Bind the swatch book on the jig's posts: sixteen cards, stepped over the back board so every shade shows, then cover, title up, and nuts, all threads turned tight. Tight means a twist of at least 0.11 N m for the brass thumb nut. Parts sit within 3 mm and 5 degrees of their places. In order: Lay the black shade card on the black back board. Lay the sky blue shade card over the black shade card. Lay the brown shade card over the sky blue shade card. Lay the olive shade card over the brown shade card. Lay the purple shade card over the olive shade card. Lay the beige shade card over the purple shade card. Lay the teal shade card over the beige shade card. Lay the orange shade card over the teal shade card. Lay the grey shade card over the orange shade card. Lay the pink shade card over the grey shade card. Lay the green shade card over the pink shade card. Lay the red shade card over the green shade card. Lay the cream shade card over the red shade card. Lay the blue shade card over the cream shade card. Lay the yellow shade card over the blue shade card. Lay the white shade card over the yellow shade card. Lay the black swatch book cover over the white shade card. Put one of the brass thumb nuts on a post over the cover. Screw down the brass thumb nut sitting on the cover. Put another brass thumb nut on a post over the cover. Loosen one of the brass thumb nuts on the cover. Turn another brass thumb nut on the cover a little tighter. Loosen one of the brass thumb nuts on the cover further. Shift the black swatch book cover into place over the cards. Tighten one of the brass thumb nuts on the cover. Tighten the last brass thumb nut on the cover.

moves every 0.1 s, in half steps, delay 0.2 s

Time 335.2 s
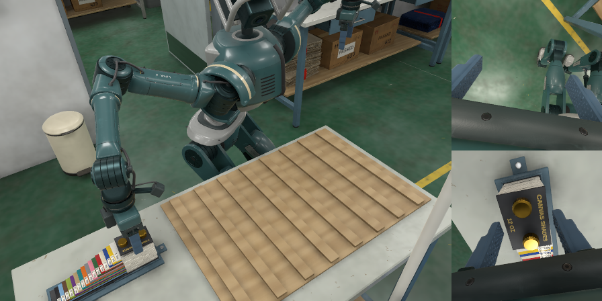C540 R439678378500600500553500415066e425606451 L610648579500600501454500411110e586627641

hold
hold
hold
hold
hold
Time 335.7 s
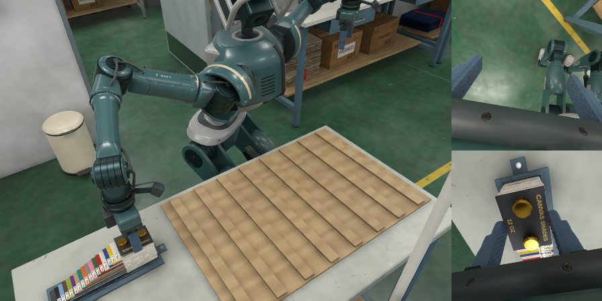C540 R439678378500600500553500415055e425606451 L610648579500600501454500411110e586627641

R498500499
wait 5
R498502499
hold
hold
R501504498
hold
R500506500
R498506499500498500500
R500500500500500500500
hold
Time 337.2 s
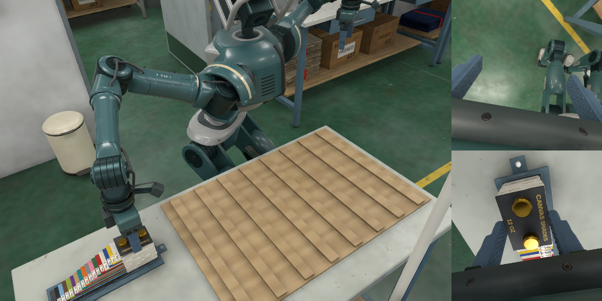C540 R439678378500600499554499416055e425606451 L610648579500600501454500411110e586627641

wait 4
R501500498500498500500
R501500498500496500500
R501500498500496500500
hold
hold
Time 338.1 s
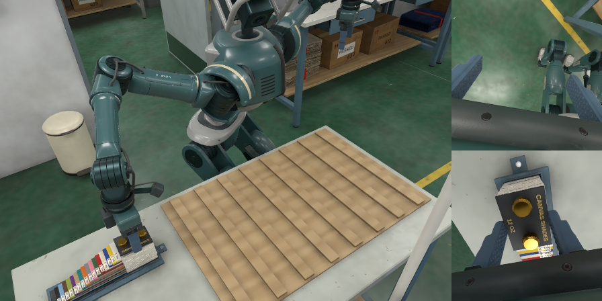C540 R439678378500600500555500416055e425606451 L610648579500600501454500411110e586627641

hold
R500502500
R500506500
R500508500
R498508499
R498508499
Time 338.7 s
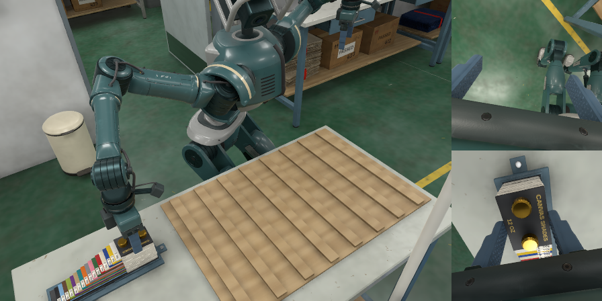C540 R439679378500600500555499417055e425606450 L610648579500600501454500411110e586627641

hold
hold
hold
hold
R499506502
R500508500
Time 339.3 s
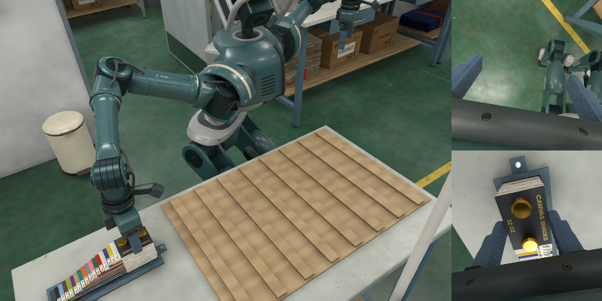C540 R439679378501600499555499416055e425607450 L610648579500600501454500411110e586627641

R503508499
R498506499
R497508501
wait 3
R498506499
R499508497
R496508498
hold
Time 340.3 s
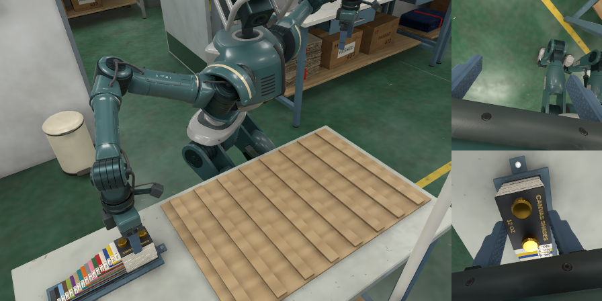C540 R439679378501600499555499416055e425607451 L610648579500600501454500411110e586627641

hold
R496506500
R495506502
R495508502
R497508503
R498508504
hold
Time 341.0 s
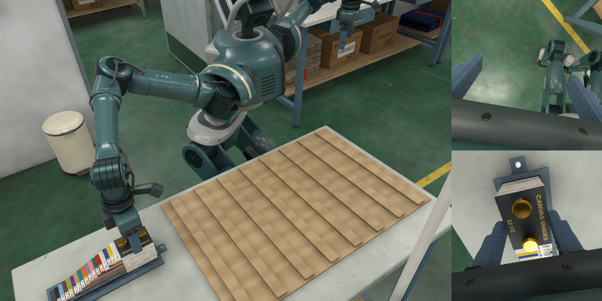C540 R439679378501600499555498417055e425607451 L610648579500600501454500411110e586627641

R501508503
R504506502
hold
R504508500
R505508498502500501500
R504508495
R504508495
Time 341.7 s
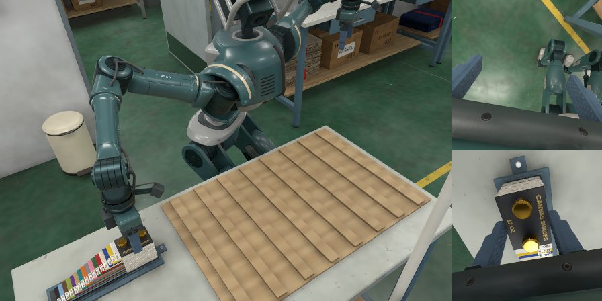C540 R439679378500600499555499416055e425606451 L610648579500600501454500411110e586627641

R504508495
R503508493
R501508494
R498508495
R495508496
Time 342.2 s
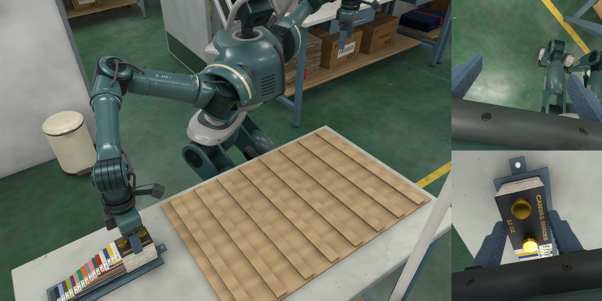C540 R439679378500600500555500416055e426606449 L610648579500600501454500411110e586627641

R495506498
R494508499
R492508499
R491506500
R492506503
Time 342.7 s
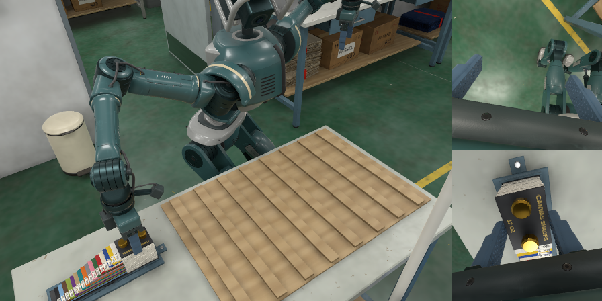C540 R439679378501600500555499416055e425607450 L610648579500600501454500411110e586627641

R492508503
R491508505
R492508508
R495508507
hold
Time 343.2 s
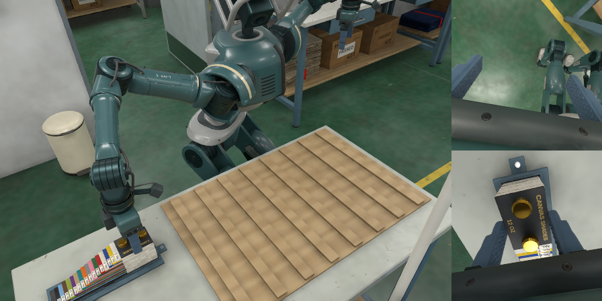C540 R439679378501600499555498417055e425607451 L610648579500600501454500411110e586627641

R498508504
R500506504
R500508504
R503508503
R504508500
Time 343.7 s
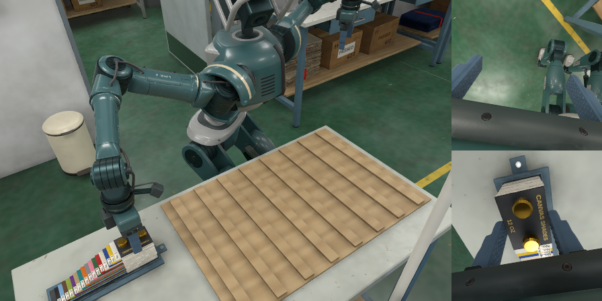C540 R439679378501600499554498416055e425606451 L610648579500600501454500411110e586627641

hold
R505508498
hold
R504508495
R502508496
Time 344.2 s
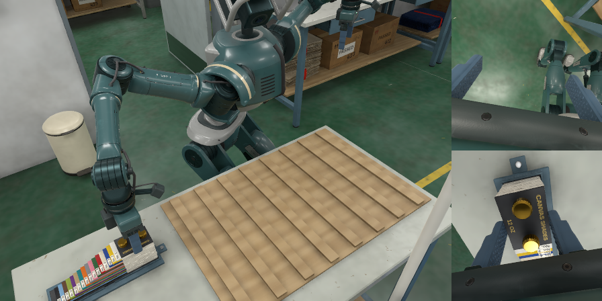C540 R439679378500600499555499416055e426606450 L610648579500600501454500411110e586627641

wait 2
R501506498
hold
R501508498500502500500
R498508499500504500500
R500508500501502503500
R501508498501496503500
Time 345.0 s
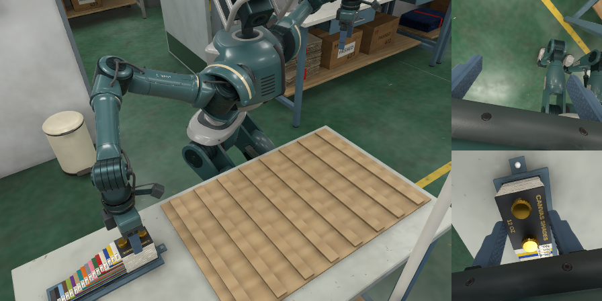C540 R439679378501600499554499416055e426606450 L610648579500600501454500411110e586627641

R498508499502492501500
R498508499502496501500
R500508500501502503500
R500508500501504503500
R500508500500506500500
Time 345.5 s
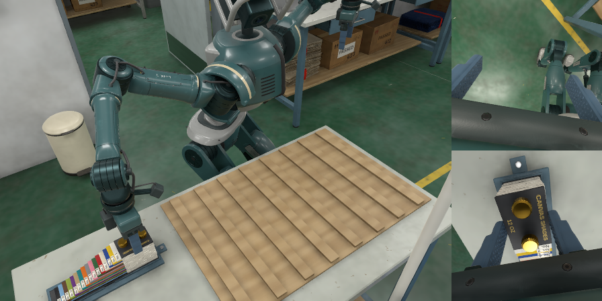C540 R439679378501600500556499417055e426606450 L610648579500600501454500411110e586627641

hold
R499506497501498503500
R499508497501492503500
hold
R498508499502502501500
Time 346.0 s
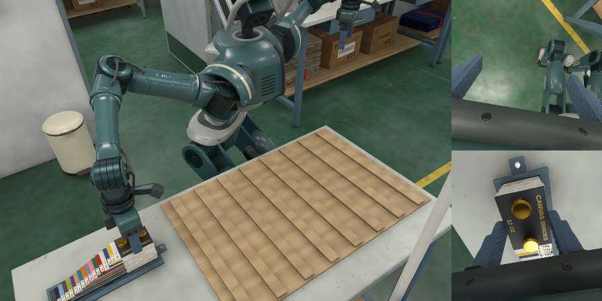C540 R439679378500600499554499416055e426606450 L610648579500600501454500411110e586627641

R498508499502504501500
hold
R497506501499504502500
R497508501501502503500
R497508501501496503500
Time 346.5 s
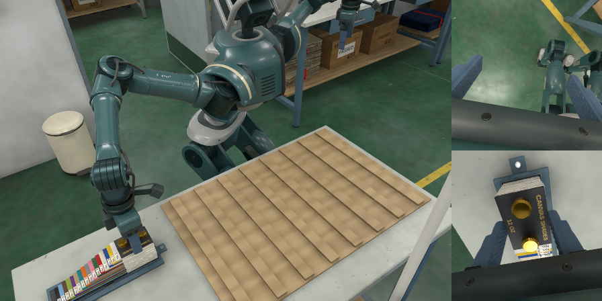C540 R439679378501600499554499416055e426606450 L610648579500600501454500411110e586627641

R497508501502492501500
R499508502502496501500
R498508504501504503500
hold
R501506503502504501500
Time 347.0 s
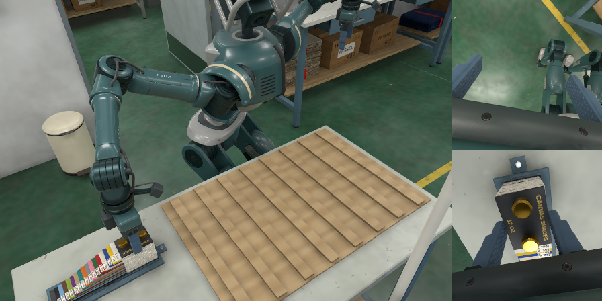C540 R439679378501600499556499417055e426606450 L610648579500600501454500411110e586627641

R502508501
R501508498502496501500
R503508499502494501500
R503508499
R502508496501502503500
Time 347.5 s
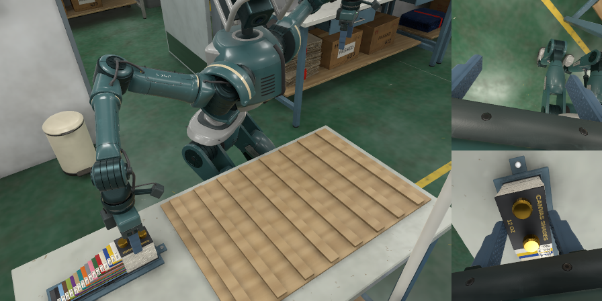C540 R439679378501600499555499416055e426606450 L610648579500600501454500411110e586627641

R502508496502506501500
R501508498
R499508497500498500500
R497506497499494502500
R496508498
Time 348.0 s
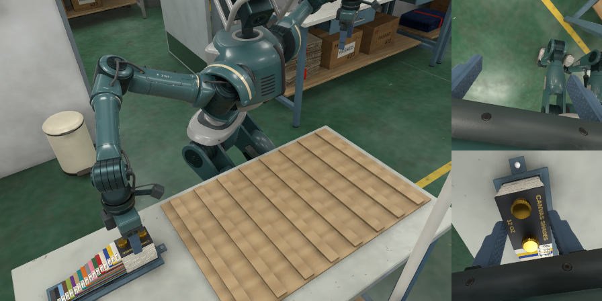C540 R439679378500600500554500416055e426606450 L610648579500600501454500411110e586627641

R496508500502500501500
R497508501502502501500
R495508502
R497508503501504503500
R496506505
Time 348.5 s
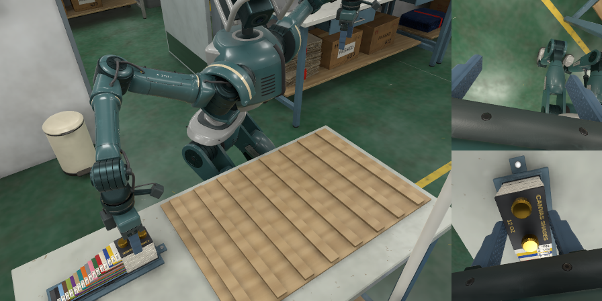C540 R439679378501600499555499417055e426606450 L610648579500600501454500411110e586627641

R496508505501498503500
R498508504502492501500
hold
R501508503504500502500
R503508503
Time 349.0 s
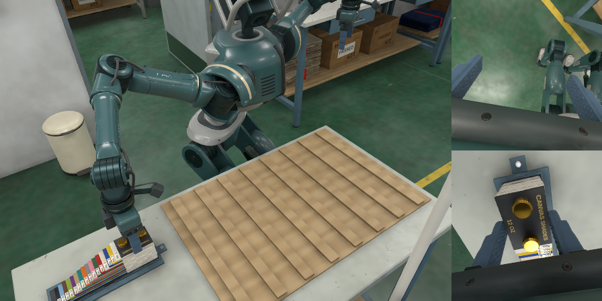C540 R439679378501600499556498417055e426606451 L610648579500600501454500411110e586627641

hold
R504508502502504501500
R506508501
R505508498502500501500
R505506498502494501500
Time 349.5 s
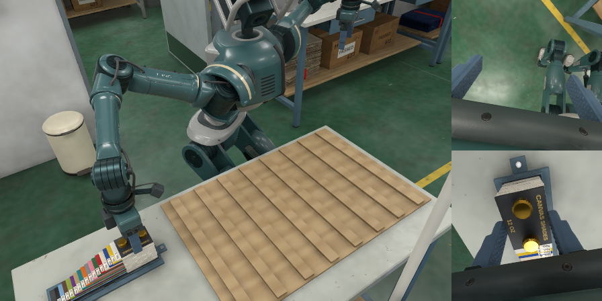C540 R439679378500600499554499416055e426605450 L610648579500600501454500411110e586627641

R504508495
R504508495
R502508495500502500500
R501508494500506500500
R498508495500502500500
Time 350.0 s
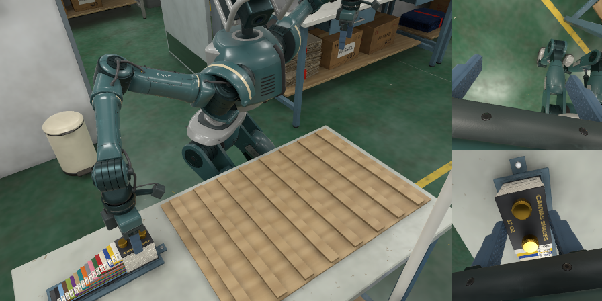C540 R439679378500600500555500417055e426605449 L610648579500600501454500411110e586627641

R495508496500496500500
R495508496500494500500
R493508497
R492506499499502502500
R492508499499504502500
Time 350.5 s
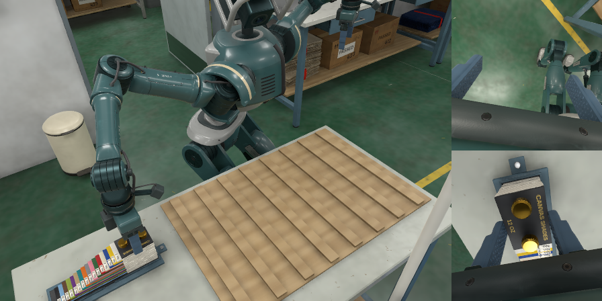C540 R439679378501600500555500417055e426605449 L610648579500600501454500411110e586627641

hold
R491508500501504503500
hold
R490506502
R492508503
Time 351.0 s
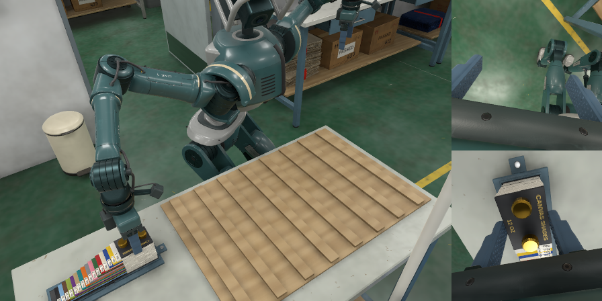C540 R439679378501600499555499416055e426605450 L610648579500600501454500411110e586627641

hold
R492508503501498503500
R494506504501494503500
R493508501
R496508500503500503500
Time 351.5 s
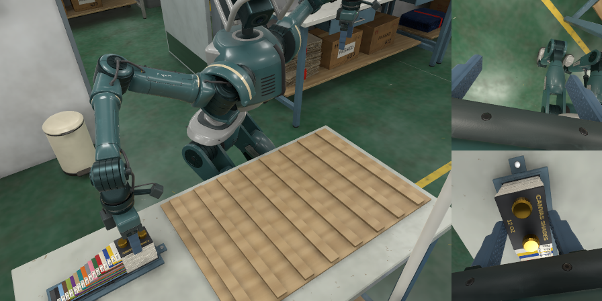C540 R439679378501600499555498416055e426605451 L610648579500600501454500411110e586627641

hold
R496506500501502503500
R496508500501504503500
R496508498
R496508498501500503500
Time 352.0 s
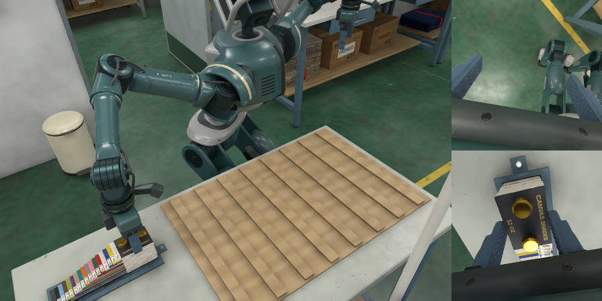C540 R439679378501600499555499416055e426605450 L610648579500600501454500411110e586627641

R498506499501496503500
R497508497501494503500
R497508497502498501500
R498508499500502500500
R498508499499504502500
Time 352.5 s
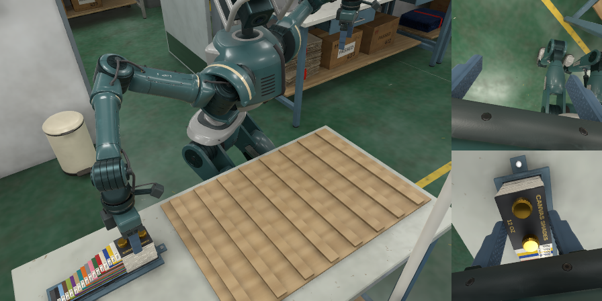C540 R439679378500600500556500417055e426605450 L610648579500600501454500411110e586627641

R496506498501506503500
R496508498502504501500
R499508497500498500500
R500508500499494502500
R498508499501494503500
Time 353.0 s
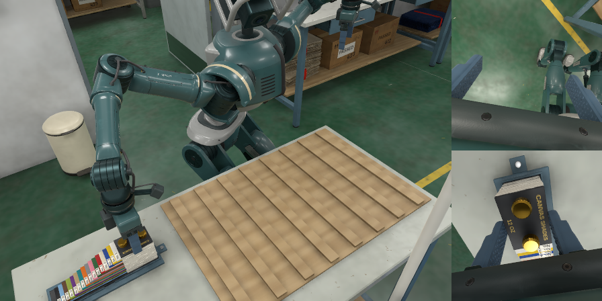C540 R439679378501600500554499416055e426605450 L610648579500600501454500411110e586627641

R500508500502500501500
R501506498502504501500
R503508499502506501500
hold
R500508500499498502500
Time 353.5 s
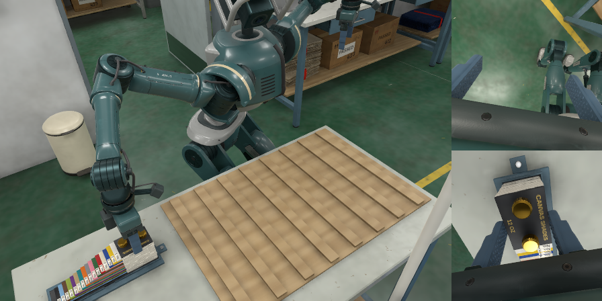C540 R439679378500600500554500416055e426605450 L610648579500600501454500411110e586627641

R501508498500492500500
R502508496
R501508498502500501500
hold
R499506497500504500500
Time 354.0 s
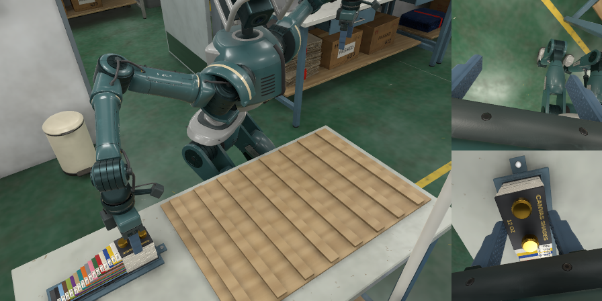C540 R439679378500600500556499417055e426605450 L610648579500600501454500411110e586627641

R499508497
hold
R496508498501498503500
R497508501501494503500
hold
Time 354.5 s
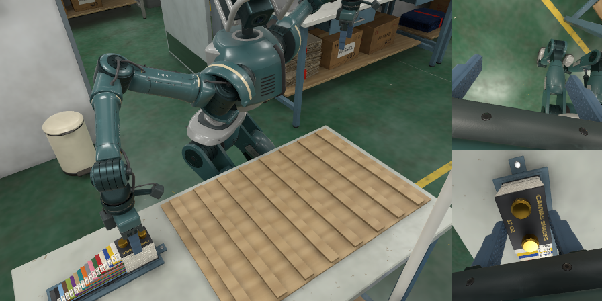C540 R439679378501600499554499416055e426605450 L610648579500600501454500411110e586627641

R497508503502500501500
R498508504
R499508502501502503500
R501506503501504503500
hold
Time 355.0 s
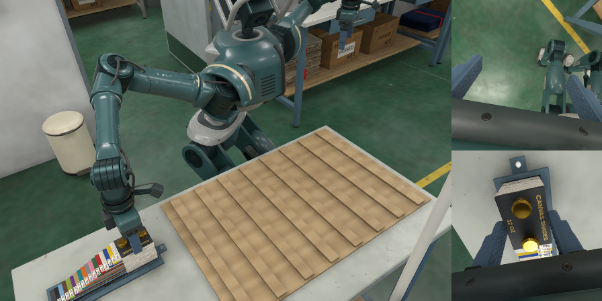C540 R439679378501600499555499417055e426605450 L610648579500600501454500411110e586627641

hold
R499504502502498501500
R499502502502498501511
hold
hold
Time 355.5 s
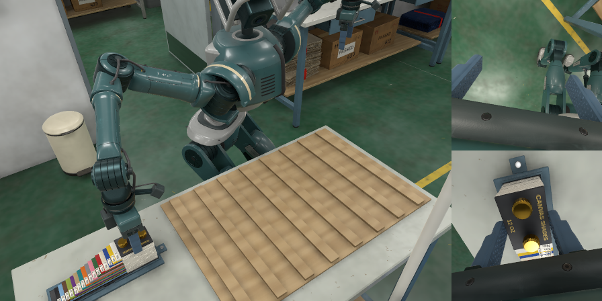C540 R439679378500600499554499416055e427604450 L610648579500600501454500411110e586627641

hold
hold
R500492500
R500484500502500501490
R493484495
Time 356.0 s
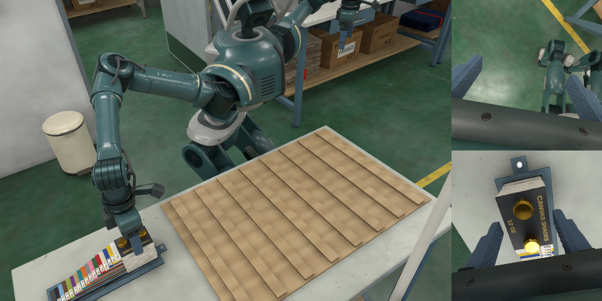C540 R439680379500600500555500416066e427604450 L610648579500600501454500411110e586627641

R486490492500500500481
R483496488
R482498487500500500487
R485500489
R490500493500492500494
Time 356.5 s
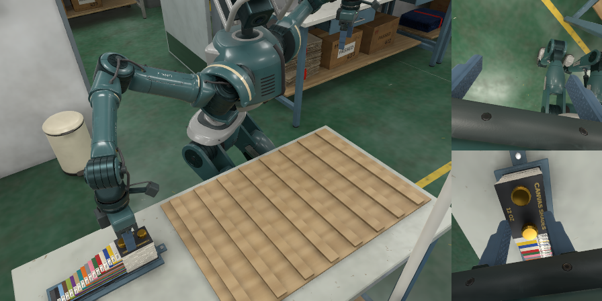C540 R436676376500600500555500416035e427604449 L610648579500600501454500411110e586627641

R495500498502454501500
R498500499502414501500
R498502499503394499500e484530502
R500500500503390499500
R500500500502388501500
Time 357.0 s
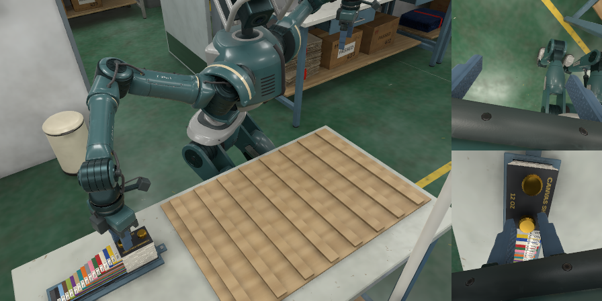C540 R434676375500600500584500446029e426606448 L610648579500600501454500411110e586627641

R500500500502388501500e490524502
R500500500502390501500
R501502498503390499500
R500500500504388502500e492524499
R500500500502388501500
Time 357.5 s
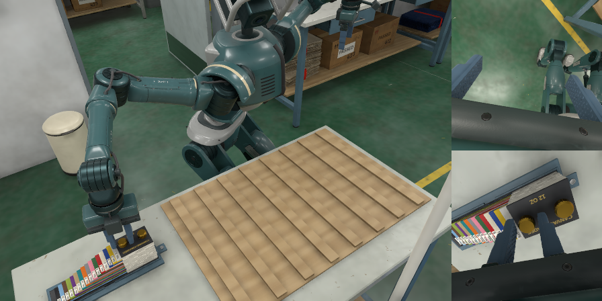C540 R434677375500600500585500552029e423614449 L610648579500600501454500411110e586627641

R500500500503388499500
R500502500503390499500
R500502500502390501500e495518502
R499500502502390501500
R500500500504388502500e496520498
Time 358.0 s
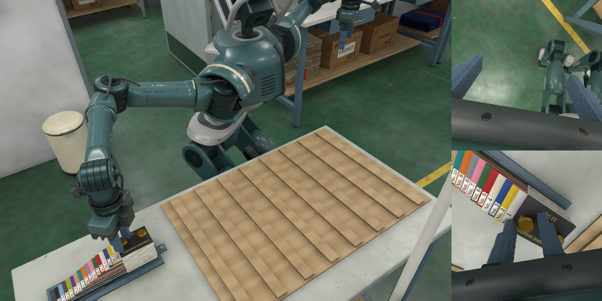C540 R434677375500600500500500600029e421619449 L610648579500600501454500411110e586627641

R500500500504390502500
R501500498503388499500
R500500500503388499500
R500500500503390499500e497516497
R500500500502396501500
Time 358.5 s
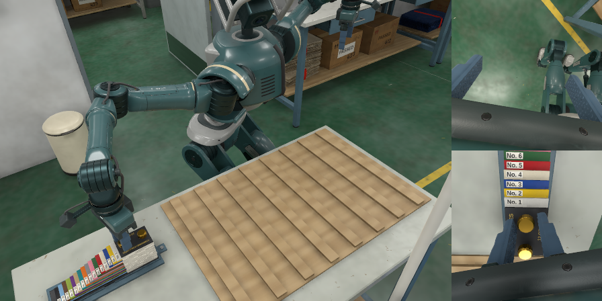C540 R434676375500600501415500552029e420623449 L610648579500600501454500411110e586627641

R500500500502434501500
hold
R500500500500496500500
hold
hold
